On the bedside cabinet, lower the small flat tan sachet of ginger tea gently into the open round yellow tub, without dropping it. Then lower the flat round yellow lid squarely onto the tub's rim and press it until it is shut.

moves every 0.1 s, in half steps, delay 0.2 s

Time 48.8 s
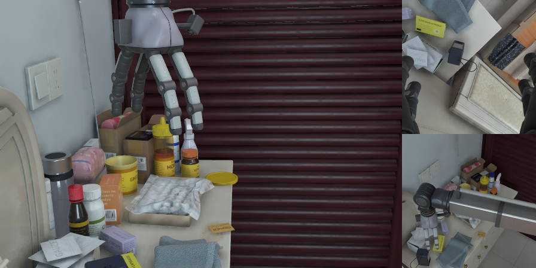C516 R482538415500600500565500424126t518426647i518574647m482574647r482426647e506477422

hold
R503500509500512500500t500506500i500494500m500494500r500506500
R507500526500532500500t500512500i500489500m500489500r500511500
R512500547500556500500t500511500i500489500m500489500r500511500
R518500560500576500500t500509499i500489499m500489499r500510499
R521500569500588500500t500506500i500489500m500489500r500511500
R522500575500592500500t500505500i500489500m500489500r500511500
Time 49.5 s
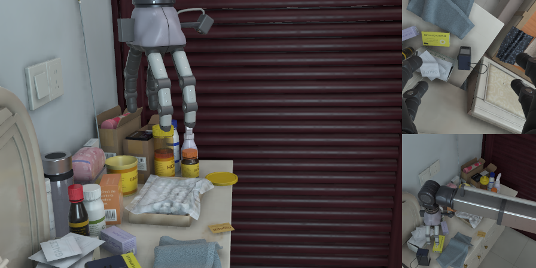C516 R484538424500600500534500406106t518439647i518561647m482561647r482439647e509477429

R521500574500592500500t500506500i500488500m500488500r500512500
R522500572500592500500t500507500i500489500m500489500r500511500
R522500572500590500500t500508500i500489500m500489500r500511500
R522500572500590500500t500508500i500488500m500488500r500512500
R520500571501590498500t500508500i500489500m500489500r500511500
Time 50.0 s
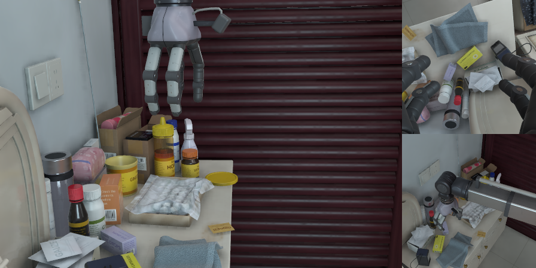C516 R490538443500600499453499412079t518449647i518544647m482544647r482456647e515477446

R521500574501592498500t500509500i500495500m500495500r500505500
R522500572500592500500t500509500i500496500m500496500r500504500
R522500572502590501500t500510500
R520500571503590499500t500504499i500490498m500490498r500510498
R520500571501590498500t500516496i500473492m500473492r500527492
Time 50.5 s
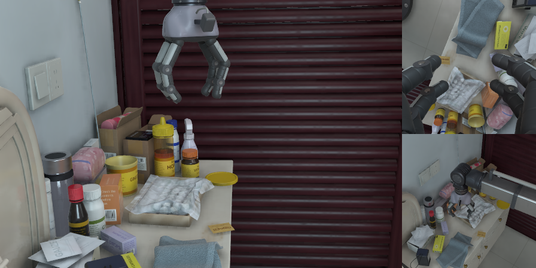C516 R496538464500600500402500482054t518464647i518534647m482534647r482466647e521477462

R520500571500590500500t500503500i500497500m500497500r500503500
R520500571500590500500t500500501i500508502m500508502r500492502
R521500574500592500500
R522500572500592500500
R521500569502588501500
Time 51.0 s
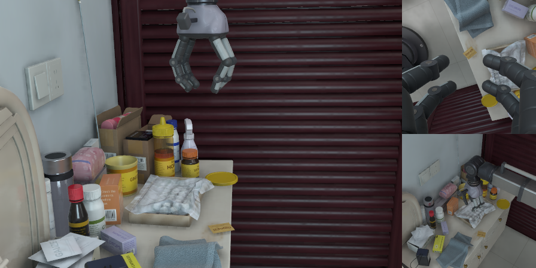C516 R502538483500600499420500560047t518468647i518531647m482531647r482469647e526477478

R519500563503578499500
R515500550501564498500
R511500538500550500500
R506500523500530500500
R503500509500512500500
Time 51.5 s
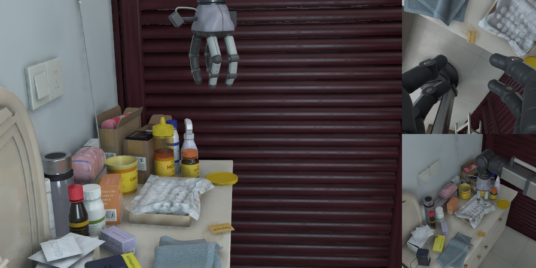C516 R506538496500600500465500594049t518467647i518533647m482533647r482467647e530477491

hold
hold
hold
R498502499
R500508500e499508497
R500518500e501518498
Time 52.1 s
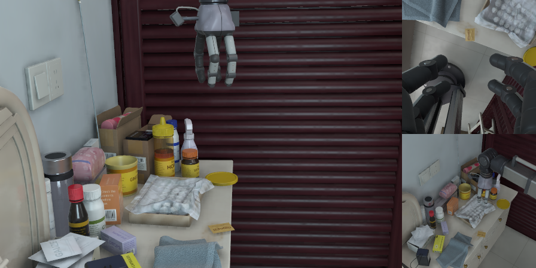C516 R506538497500600500470500596049t518467647i518533647m482533647r482467647e531477492

R500528500e501528498
R500536500e501536498
R500544500e501542498
R500552500e501546498
R500558500e501546498
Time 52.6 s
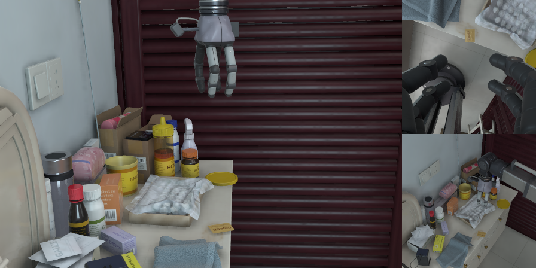C516 R506546497500600500470500595049t518467647i518533647m482533647r482467647e531484492

R500560500e501546498
R500560500e501546498
R500560500e501546498
R500558500e501546498
R500560500e501546498
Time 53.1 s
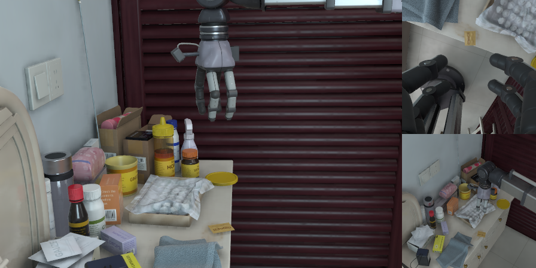C516 R506559497500600500470500595049t518467647i518533647m482533647r482467647e531497492

R500560500e500544500
R500560500e501546498
R500560500e501546498
R500560500e501546498
R500560500e500546500
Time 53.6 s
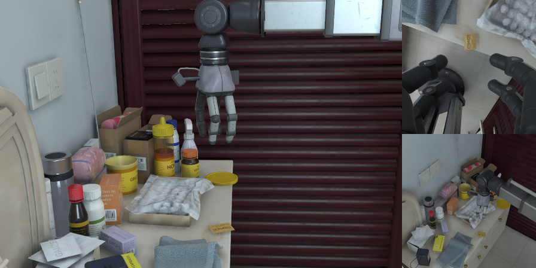C516 R506572497500600500470500595049t518467647i518533647m482533647r482467647e531510492

R500560500e500546500
R500560500e500546500
R500558500e500544500
R500560500e500546500
R500558500e500546500
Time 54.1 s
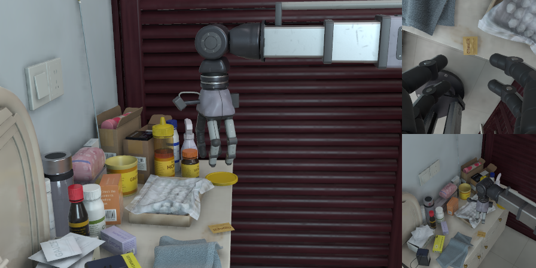C516 R506585497500600500470500595049t518467647i518533647m482533647r482467647e531522492

R500558500e500544500
R500560500e500546500
R500558500e500546500
R500558500e500546500
R500558500e500546500
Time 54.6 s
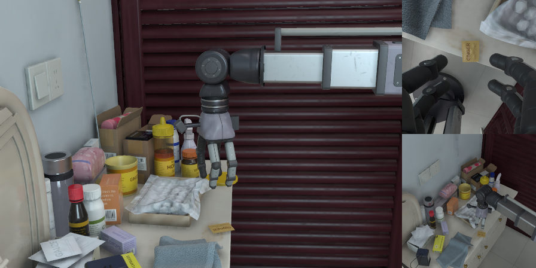C516 R506596497500600500470500595049t518467647i518533647m482533647r482467647e531535492

R500556500e500546500
R500550500e500546500
R500538500e500538500
R500524500e501524498
R500510500
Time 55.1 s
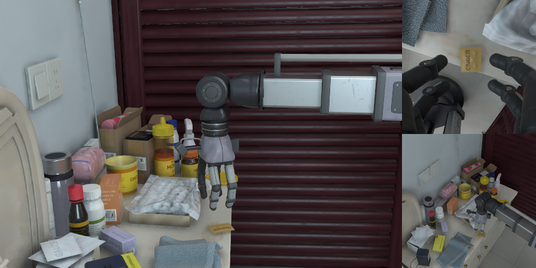C516 R506608497500600500470500595049t518467647i518533647m482533647r482467647e531547492

hold
hold
R510500507
R519502510
R518502509
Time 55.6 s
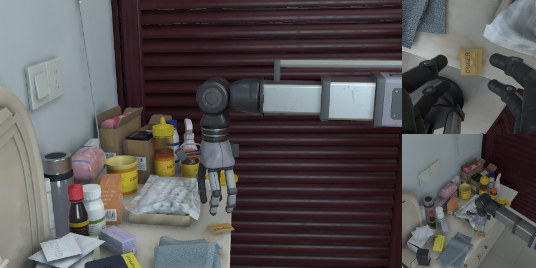C516 R507609497500600500470500595049t518467647i518533647m482533647r482467647e531548492

hold
R500500500
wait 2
R500510500e501510498
R500526500e501526498
R500544500e501540498
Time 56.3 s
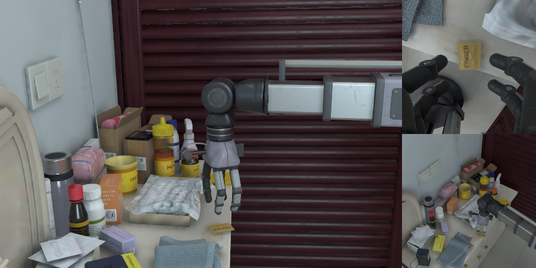C516 R509609498500600500470500596049t518467647i518533647m482533647r482467647e533548493

R500552500e501546498
R500552500e501546498
R500546500e501546498
R500530500e501530498
hold
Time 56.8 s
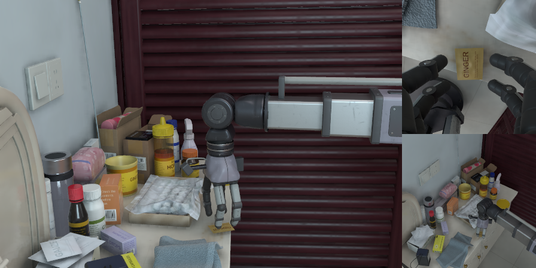C516 R509622498500600500470500595049t518467647i518533647m482533647r482467647e533560493

hold
hold
hold
hold
Rt500506500i500494500m500494500r500506500
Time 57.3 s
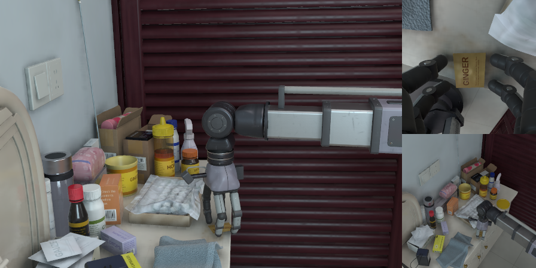C516 R509623498500600500470500595049t518467647i518533647m482533647r482467647e533561493

Rt500511500i500489500m500489500r500511500
Rt500512500i500488500m500488500r500512500
Rt500512500i500488500m500488500r500512500
Rt500502499i500497499m500497499r500503499
Rt500505498i500491497m500491497r500509497
Rt500506498i500491497m500490497r500510497
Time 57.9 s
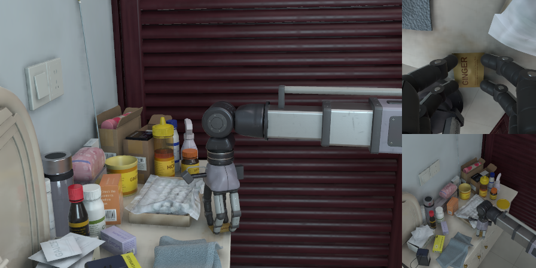C516 R509623498500600500470500596023t518481647i518520647m482520647r482480647e533561493

hold
Rm500491498
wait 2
R500500500500488500500
R503500499500476500500
R504500501500464500500
R504500501500454500500
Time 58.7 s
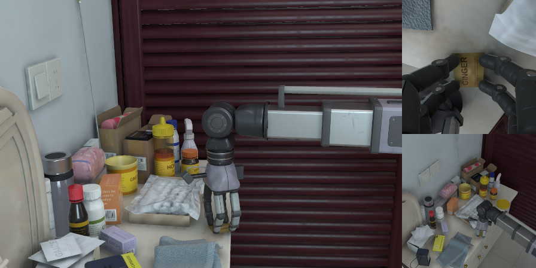C516 R509623498500600500463500593022t518482646i518520646m482520646r482480646e533561493

R506500499500448500500
R506500499500446500500
R507500500500448500500
R507500500500448500500
R504500501499452502500
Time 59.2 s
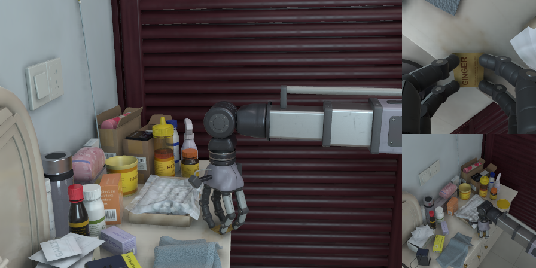C516 R511623498500600500427500568022t518482646i518520646m482520646r482480646e535561493

R504500501499458502500
R504500501500466500500
R503500499500474500500
R500500500500486500500
R500500500
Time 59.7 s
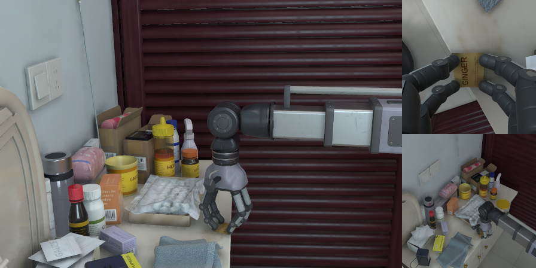C516 R512623498500600500409500541022t518482646i518520646m482520646r482480646e536561492

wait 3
Rt500504499i500492498m500492498r500509498
Rt500499499i500498499m500498499r500503499
Rt500492500i500506500m500506500r500494500
Rt500488500i500510500m500510500r500490500
Rt500488501i500512501m500511501r500489501
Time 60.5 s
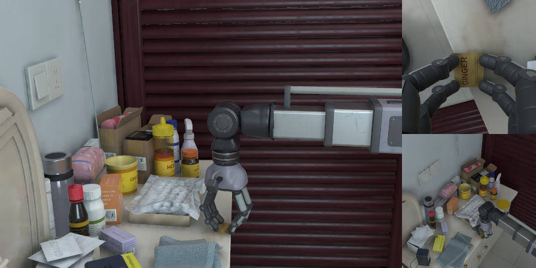C516 R512623498500600500407500538024t518480646i518520646m482520646r482479646e536561492

Rt500494500i500508500m500508500
Ri500503500m500503500r500497500
Rr500500499
Rr500501500
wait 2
R500500500502500504500
R503500499505500511500
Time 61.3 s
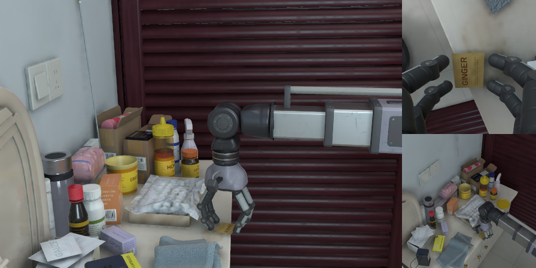C516 R512623498500600500407500538045t518470646i518531646m482531647r482470647e536561493

R504498498506500516500
R504496498507500522500
R503494499509500523500
R506492499509498523500
R504490498509492523500
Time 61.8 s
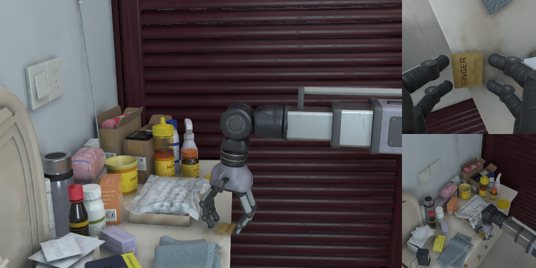C516 R512622498486599506409484537045t518469646i518531646m482531647r482470647e545561489

R507486497509486523500
R509484497508472524500
R511484498505462525500
R514482500503456524500
R516480501503454524500
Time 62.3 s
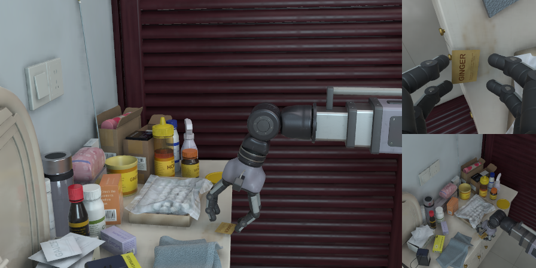C516 R513618497464593507409463518045t518469646i518531646m482531647r482470647e560561487

R516476501501454524500
R515476503498454525500
R511474505496454524500
R510472507495454523500
R512470508492454523500
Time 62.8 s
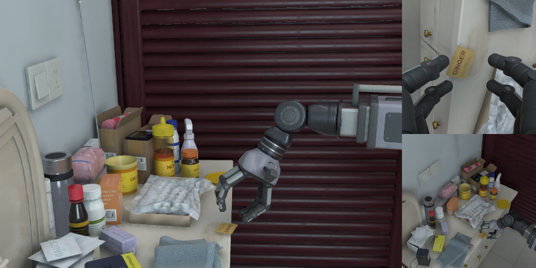C516 R517612497445583488419444483045t518469646i518531646m482531647r482470647e574561496

R517468507490454522500
R517468507490454522500
R513466509488456521500
R509464508487472520500
R508462506485488519500
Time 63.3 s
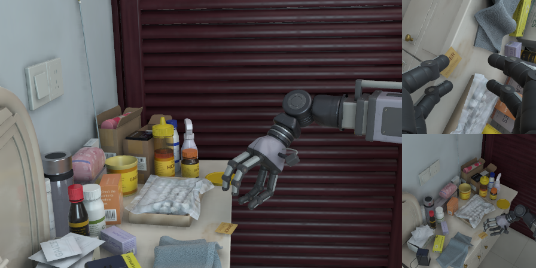C516 R521602499441567455447426459045t518469646i518531646m482531647r482470647e578561512

R509460504485498519500
R507462504485500519500
R507462504486500517500
R505466503487500516500
R503472502489500512500
